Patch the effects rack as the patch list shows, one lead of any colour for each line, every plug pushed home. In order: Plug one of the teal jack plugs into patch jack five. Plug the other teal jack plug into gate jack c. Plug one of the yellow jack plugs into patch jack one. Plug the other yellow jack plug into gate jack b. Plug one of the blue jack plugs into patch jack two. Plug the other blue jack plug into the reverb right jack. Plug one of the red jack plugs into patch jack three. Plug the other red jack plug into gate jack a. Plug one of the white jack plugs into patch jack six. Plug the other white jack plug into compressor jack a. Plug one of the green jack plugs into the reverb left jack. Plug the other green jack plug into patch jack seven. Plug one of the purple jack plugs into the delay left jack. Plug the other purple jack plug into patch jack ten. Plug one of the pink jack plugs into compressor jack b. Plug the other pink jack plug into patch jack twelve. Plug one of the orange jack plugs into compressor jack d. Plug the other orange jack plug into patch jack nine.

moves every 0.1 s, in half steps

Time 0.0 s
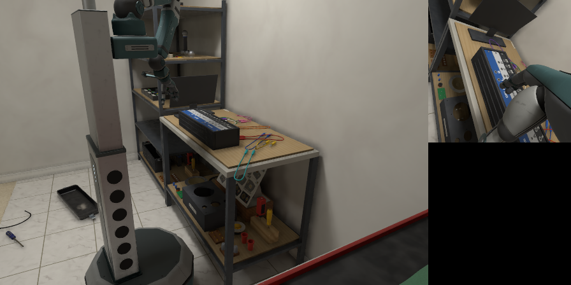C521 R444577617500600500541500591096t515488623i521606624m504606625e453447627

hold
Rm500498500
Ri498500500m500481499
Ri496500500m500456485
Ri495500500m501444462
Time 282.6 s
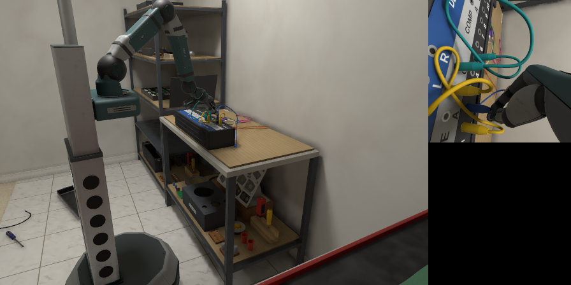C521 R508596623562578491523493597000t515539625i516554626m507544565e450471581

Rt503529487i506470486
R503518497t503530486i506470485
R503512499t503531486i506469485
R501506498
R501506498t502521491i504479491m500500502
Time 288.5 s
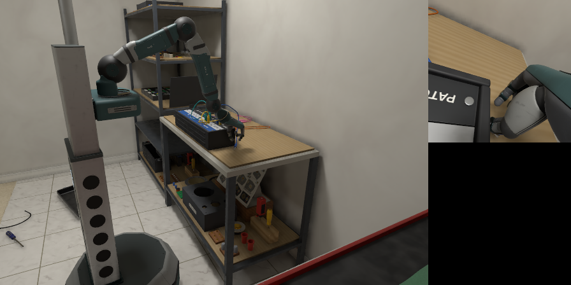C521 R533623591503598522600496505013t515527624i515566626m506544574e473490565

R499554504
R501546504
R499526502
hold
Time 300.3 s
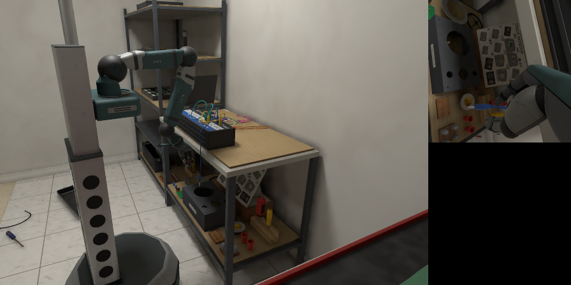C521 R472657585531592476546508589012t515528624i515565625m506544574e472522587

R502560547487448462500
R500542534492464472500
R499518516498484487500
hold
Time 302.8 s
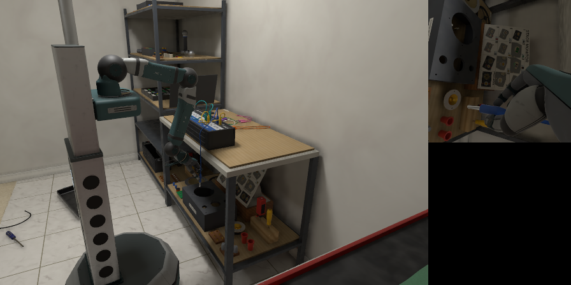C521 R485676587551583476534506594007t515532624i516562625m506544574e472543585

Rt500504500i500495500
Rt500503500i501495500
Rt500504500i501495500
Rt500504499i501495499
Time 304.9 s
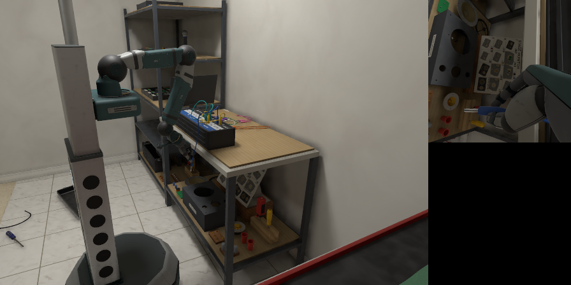C521 R475648586546585475530512595001t515535624i518557625m507545562e471518588

R484400516488496524500
R486398518486496525500t505522491
R485396520486496523500
R486392525488494519500
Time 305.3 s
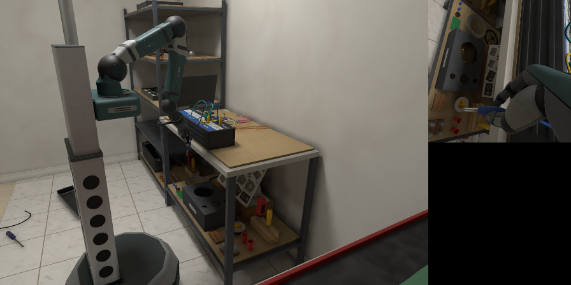C521 R471627590533589468524525594001t515535624i518557625m507545562e460488586

R488394532491492514500
R490394539493490510500
R492394544496490505500
R494394546500488500500
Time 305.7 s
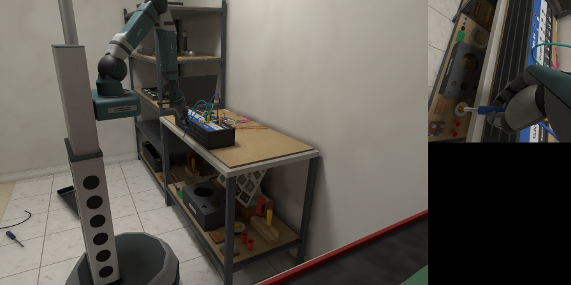C521 R469608597530589467516529594001t516535624i518557625m507545562e442464578

R495396549503488497500
R496398551503488497500
R498400552506488496500t505522491
R503408556509490492500
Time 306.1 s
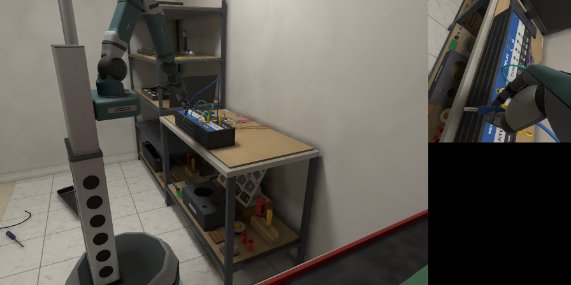C521 R468584608536589473508526596001t516535624i518557625m507545562e425451567

R515434557518492485500
R529464560524494478500
R539490557529498474500
R538506552529498474500
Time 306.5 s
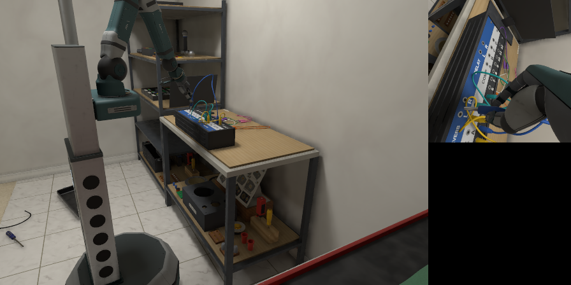C521 R475578620550586489508508599001t517535624i518557625m507545562e422450565

R535528543526500479500
R531548535520500483500
R522562522512500489500
R513562511
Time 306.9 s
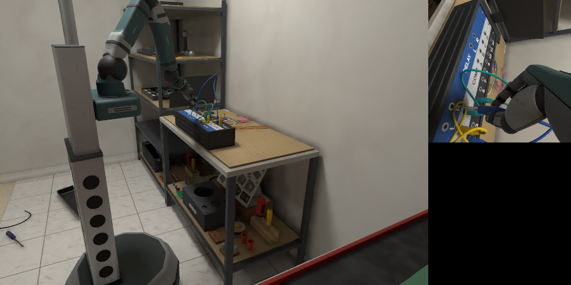C521 R481587627558581499508496600001t517535624i518557625m507545562e432458577

R504540501
R501516498500500500500t505522491
hold
hold
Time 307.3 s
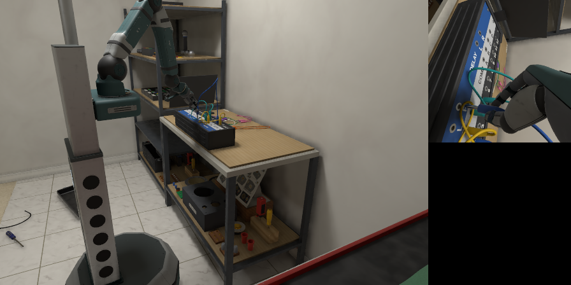C521 R481591627559581499508496600002t518535624i518557625m507545562e436462581

hold
hold
hold
R500498500
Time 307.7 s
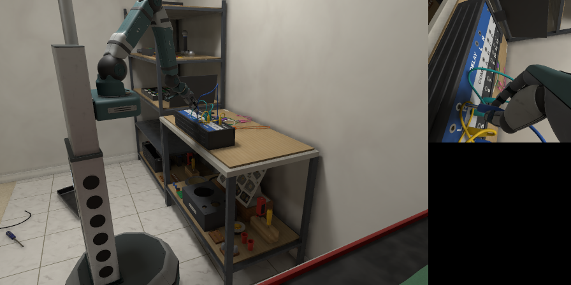C521 R481591627559581499508496600002t519535624i518557625m507545562e436462581

hold
hold
hold
hold
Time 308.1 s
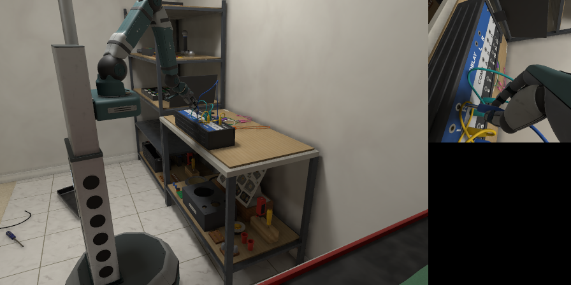C521 R481590627559581499508496600002t519535624i518557625m507545562e435462581

hold
R500506500495496496500
R500514500492490493500
R501518503490488491500
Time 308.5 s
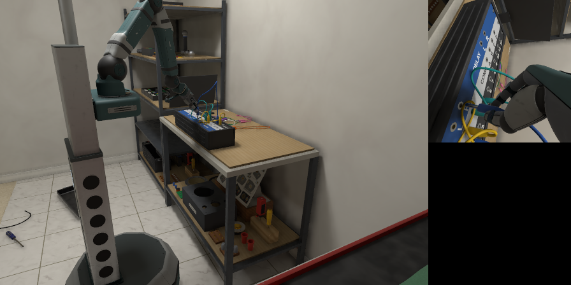C521 R481592627561580498505498600002t519535624i518557625m507545562e436463582

R501518503490488491500
R502516501t501522491
R500516500
R500516500
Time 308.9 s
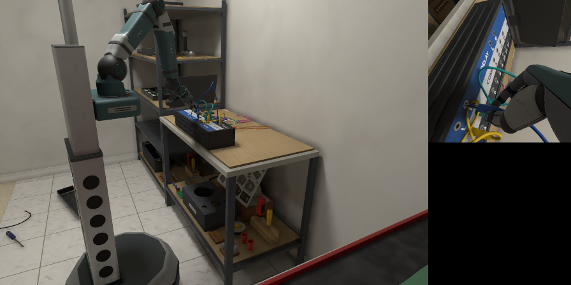C521 R481595628564577498500502600002t519535624i518557625m507545562e438465584

R500514500
hold
hold
hold
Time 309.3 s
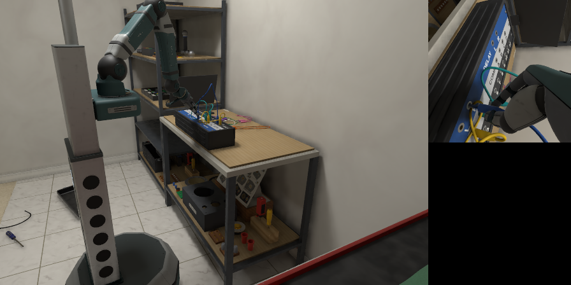C521 R481597628564577498500502600002t519535624i518557625m507545562e439467586

hold
hold
R501500498498500499500
Rt502531485i504470484m500500501
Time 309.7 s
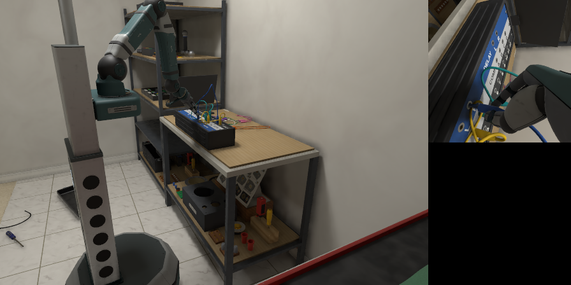C521 R481597627564577498499503600001t519535624i518557625m507545562e439467586

R500502500t504541476i507460474
R500504500500500500500t504542475i508460473
R500508500i509459473
R502510501
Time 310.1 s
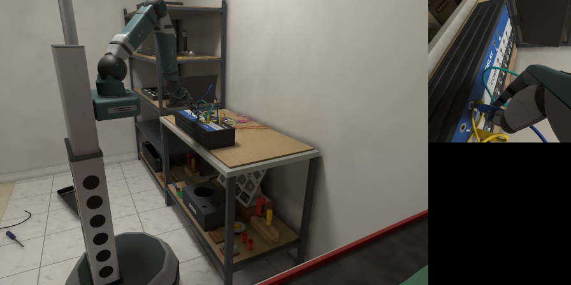C521 R481598627564577498499503600000t518536623i516557625m507545563e439467586

R502512501
R501516498
R501518498
R503518499
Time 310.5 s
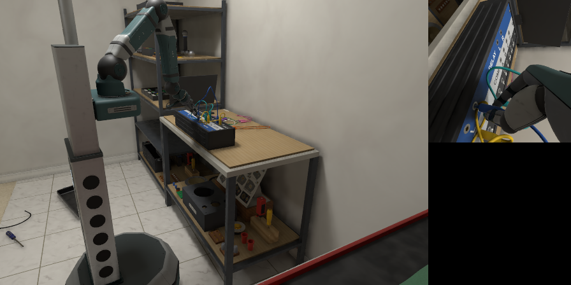C521 R481600627564577498499503600000t518537623i516558625m507545563e441469588

R503520499
R503522499
hold
hold
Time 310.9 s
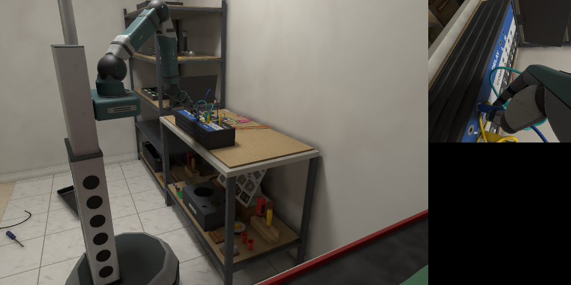C521 R481602627564577498499503600000t518537623i516558625m507545563e442471589

hold
Rt504540476i510458472m500500499
hold
R503512499
R503516499
R503518499
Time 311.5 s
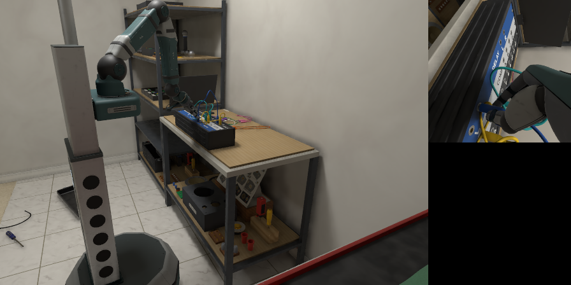C521 R481602627564577499499502600000t517537623i516558625m507545562e442472589

R503522499
R504522499
hold
R504520499
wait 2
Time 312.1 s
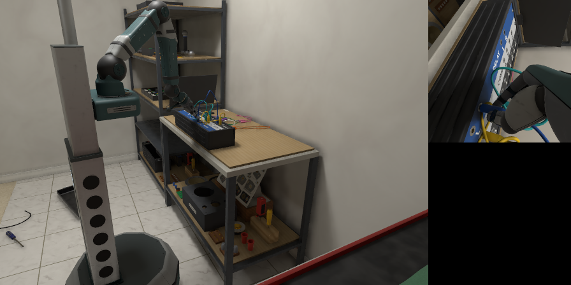C521 R481603627565576499499502600000t515537623i516558625m507545562e442472590

R503512499t505538479i509460475
R501502498t505535482i508463479
R501500498t502518493i504480492
R501500498t499500500i500501500
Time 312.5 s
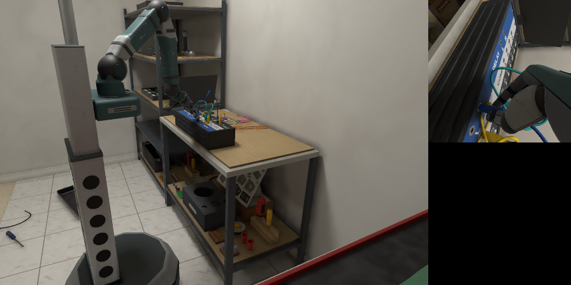C521 R481602627564577498499502600000t516537623i516558626m507545562e442471589

Rt499498500i499502500
Rt498497499i498504499
Rt499498499i499502499
hold
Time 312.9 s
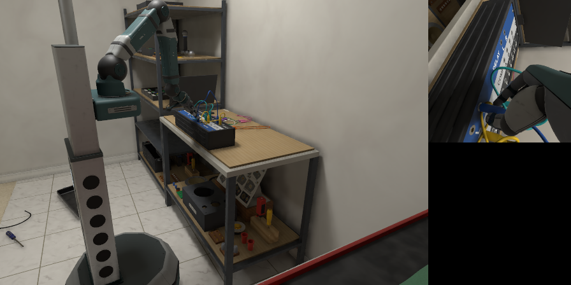C521 R481602627564577498499503600005t516533623i516562625m507545562e442471589

R500490500t500499500i499500500m500500501
R500474500t500498501m500500502
R498462499507502498500m500498507
R497460497514506496500m500498509
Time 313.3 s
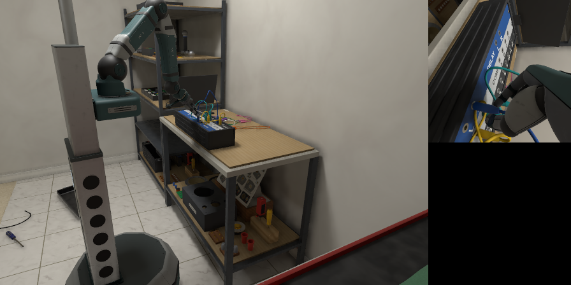C521 R481599627564577498499503600007t515532623i515563625m507545563e440468586

R497472497514506496500m500499505
Rm500500502
R500498500503500499500m499500502
Rm499500504
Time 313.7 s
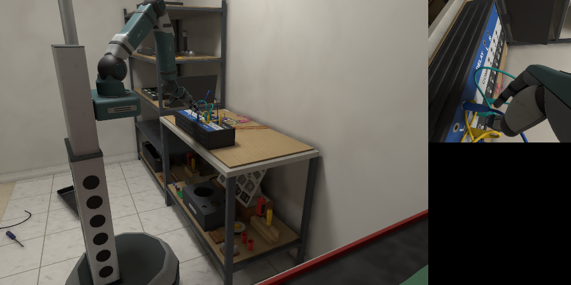C521 R481594627566575502502495600007t515531624i515562625m507543570e439466585

Rt500503500i501496500
hold
Rt500503500
Rt500503500i500496500
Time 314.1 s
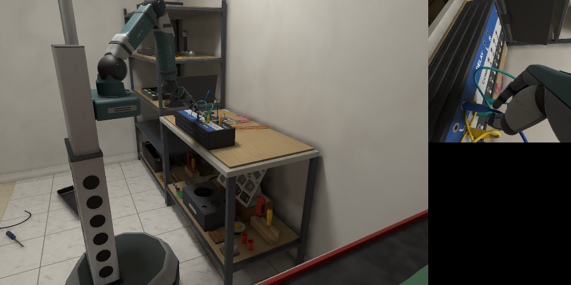C521 R481594627566575503502495600003t515533624i516559625m506543574e439466585

Rt500503500
Ri500496500
Rt499503500i500496500
Rt500503500i501495500
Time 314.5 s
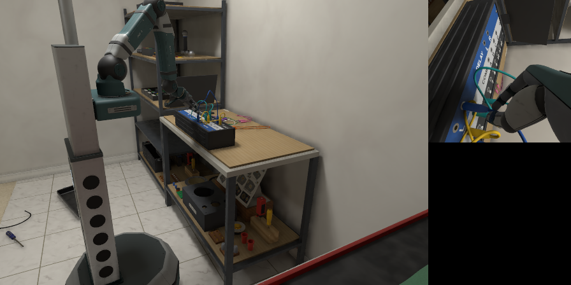C521 R481594627566575503502495600000t515537624i516556626m506543574e439466585

Rt500503501i501495500
Rt500504500i501494499
Rt500505500i500498499
Rt500507499
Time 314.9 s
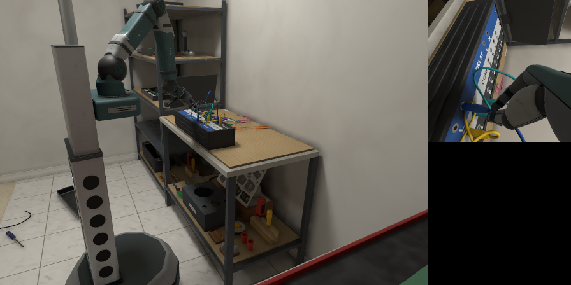C521 R481594627566575503502495600000t515538625i516555627m506543574e438466585

Rt500504499i501494498
Rt502516494i504479493m500500498
Rt504527486i507466484m500500497
Rt504536480i506460477
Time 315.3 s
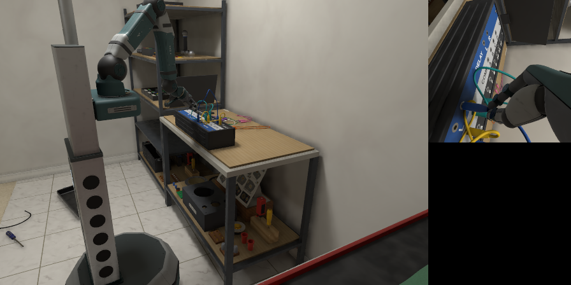C521 R481594627566575503502495600000t515541624i523552626m506544572e438466585

R502506501i501465479m501500497
R504508499i505464479m501500497
R505512497t509534482m500500497
R507516498m500500497
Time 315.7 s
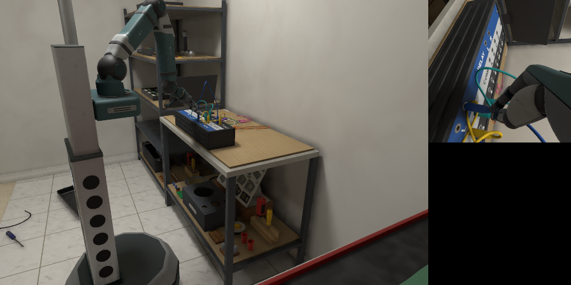C521 R480595627566575503502494600000t510544623i517548625m507544569e439467586

R507520498t509533483i507467479m500500497
R509524497497502501500m500500497
R509524497i507467479m500500497
R509522497t510533483
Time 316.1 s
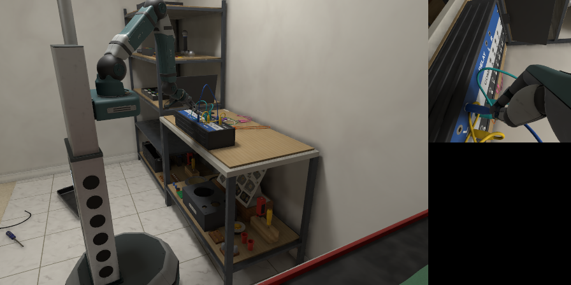C521 R480596627566575503502493600000t509546623i517548625m506544565e440469587

Rm500501498
hold
Rt510533483i508466478
hold
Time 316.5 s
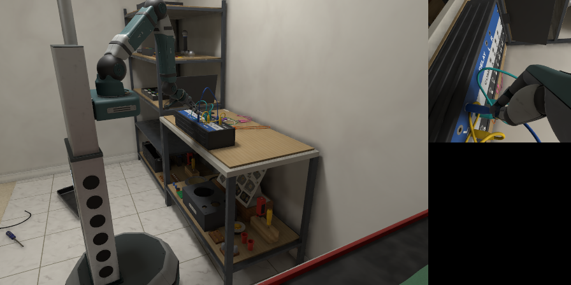C521 R480596627566575503502493600000t509546623i517548625m506545563e440469587

R505510497497500501500
R503502499
R502498501t509524488i506472484m500500501
R503500499497500501500t507505497i501493496m500498504
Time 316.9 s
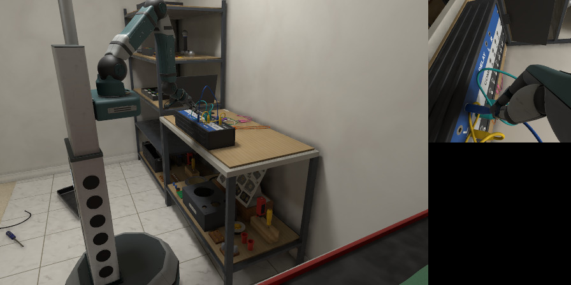C521 R480596627566575503502493600000t509547623i517549625m506545564e440468587

Rt506487501i498514501m500499508
Rt506484501i498516501m500499506
Rt508483502i498518501m500500506
R508502502498500499500t504491501i497519502m500500502
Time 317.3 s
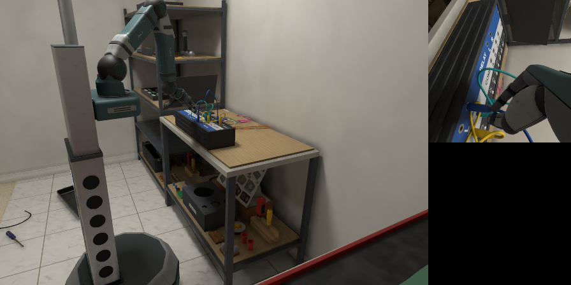C521 R480596626566575503502494600000t515532624i517552622m506543571e440468586

Rt501497500i497520503m500500502
R504500506t499501500i497521504m500500502
Ri497522504
Ri497523504
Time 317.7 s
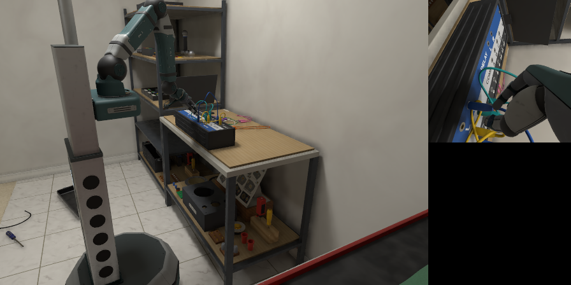C521 R480596626566575502502495600005t515529624i517556622m506543574e440468586

Ri496524505
Ri496525505
Ri496526505
R507496511i496527504
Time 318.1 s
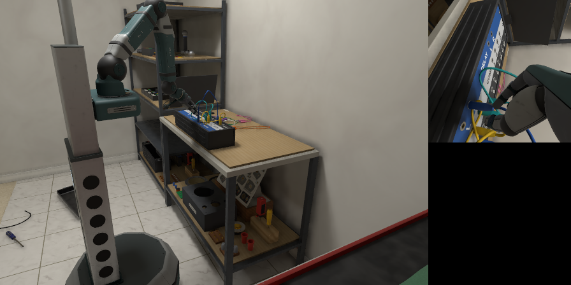C521 R480596625566575502502495600006t515530625i516558623m506543574e440468586

R509484511i496528504
R510472514t500506500i497519503
R510472514i498510502
Rt500506500i498507502
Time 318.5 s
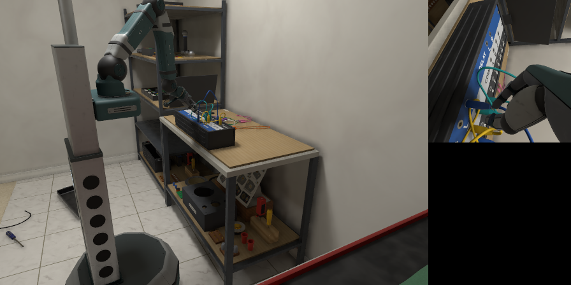C521 R480594625565576501502497600002t515534625i517558624m506543574e438465584

Rt500506500i498508502
Rt500505500
Rt500505500
R501498503t500506500
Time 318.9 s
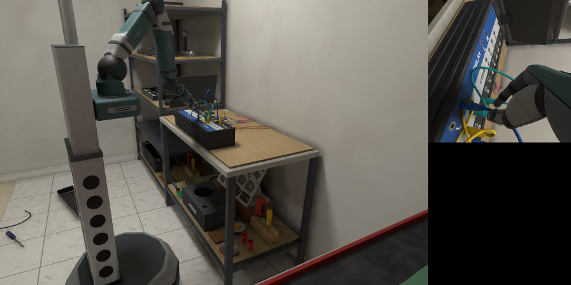C521 R481592627566575502502495600000t515539625i516565625m506543574e437464584

Rt500507500
hold
Rt500505499i500498500
Rt501512495i501488497m500500499
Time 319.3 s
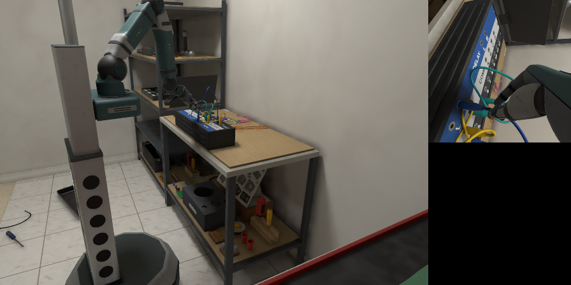C521 R481592627566575503502495600000t515543626i515565626m506543574e437464584

R502506501t500504499i500495500m499500500
R502512501i500496500
R502518501t501508497i501494498
R504520501t504524490i504478491m500500497
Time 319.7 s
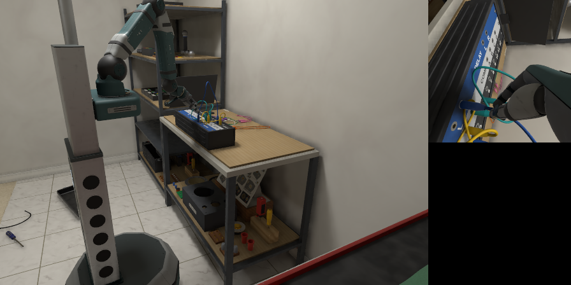C521 R481593627566575503502495600000t513544625i515561626m506543574e438466585

R504522499499502502500t507536482i506468484
R504524499t508537481i507467483
R504528499m501500497
R504530499
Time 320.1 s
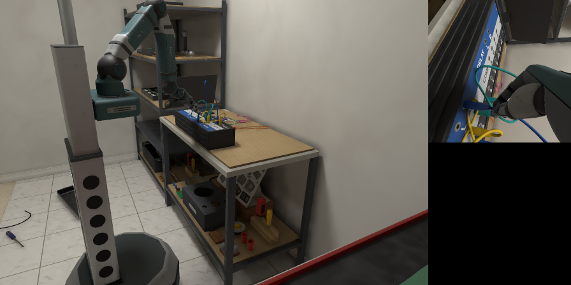C521 R481595627566575503503494600000t512548624i516559625m506544571e440468586

Rm500500497
Rm500500497
Rm500500497
Rm500500497
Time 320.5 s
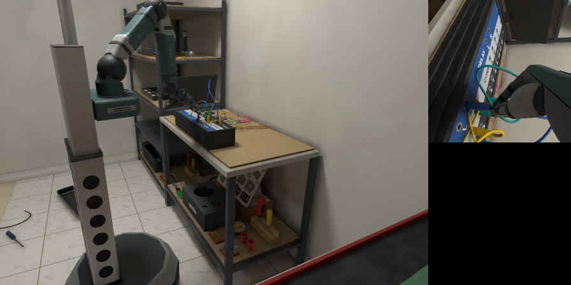C521 R481596627567574503503493600000t512548624i516559625m506545569e441469587

Rt508535481m500500497
hold
Rm500500497
Rm500500497
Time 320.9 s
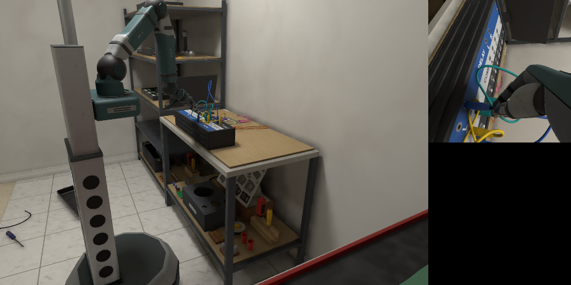C521 R481596627567575503503493600000t512548624i516559625m506546567e441469587

hold
R503526499m500500497
R503530499
R504534499
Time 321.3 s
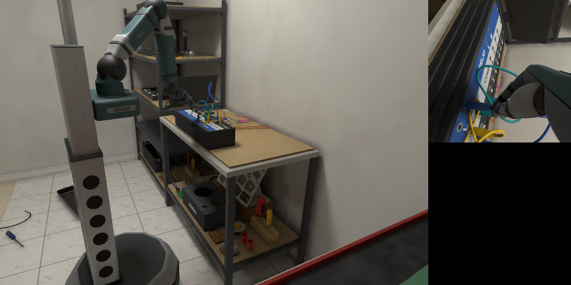C521 R481596627567574503503493600000t512548624i516559625m506546565e441469587

R504538499m500499498
R504538499
R503536499t508534482i507469484
Rt507529486i505473488
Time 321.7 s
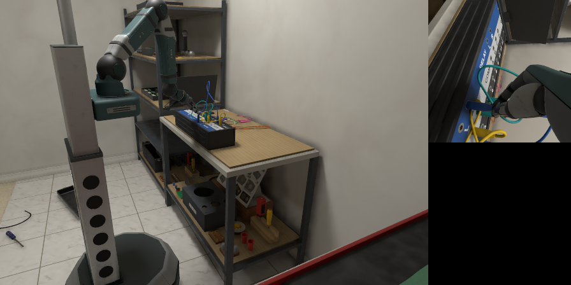C521 R481597627567574504503492600000t512548624i516559625m506546564e441470588

Rt506524489i504477491m500498499
Rt506519492i503482493m500498500
Rt505514495i502486496m500498501
Rt506507498i500493498m500498502
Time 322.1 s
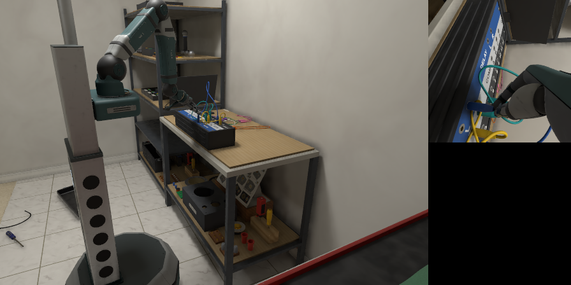C521 R481597627567574504503493600000t507551622i516558625m506546564e442470588

Rt508503500i501495499m500498504
R503524497t509504500i501493498
R503510499t509504500i501492498m501498505
R501500498m501500503
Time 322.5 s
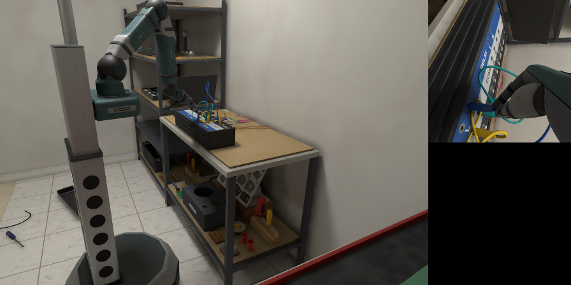C521 R481597627567575503503493600000t507551622i516558625m506546565e441470588

R501502498t509497501i501495498m501498506
Rt508486502i500502500m500499505
Rt507483502i499505500m500499505
R501508498t508479502
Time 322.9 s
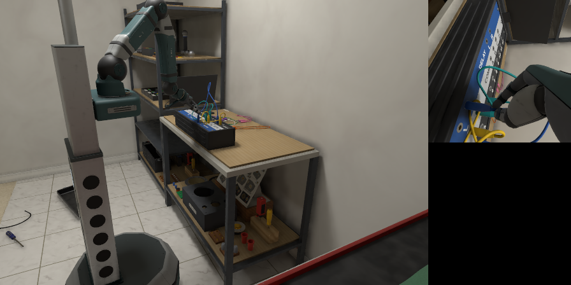C521 R481596627566575503503494600000t507546621i516560625m506545570e440469587

Rt511478503i499505501m500500502
Rt511480503m500500502
Rt502496501i500501500
Rt499503500m500500502
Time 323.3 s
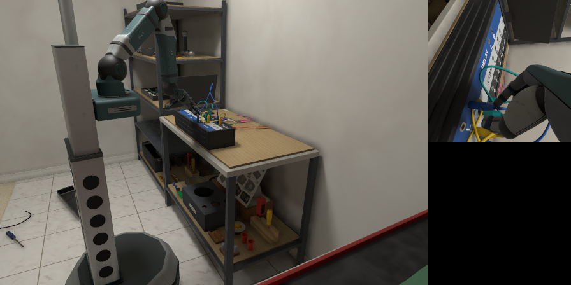C521 R481597626566575502503495600013t517526625i515563625m506545572e441469587

Rt497505500i500499500m500499501
Rt498504500m500499501
Rm500499501
hold
R498492499
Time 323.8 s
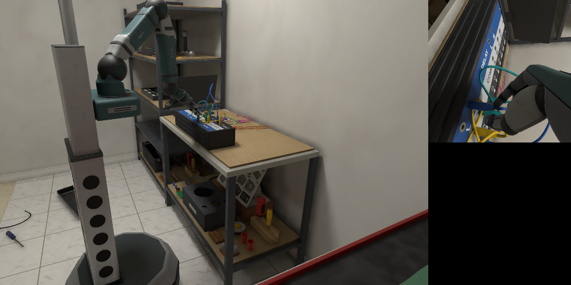C521 R481597626566575502503495600007t515531625i516562626m506544574e441469587

R490468499500498500500
R481440500500496500500
R473420500495494503500
R463418498491494508500t500496500i500504500
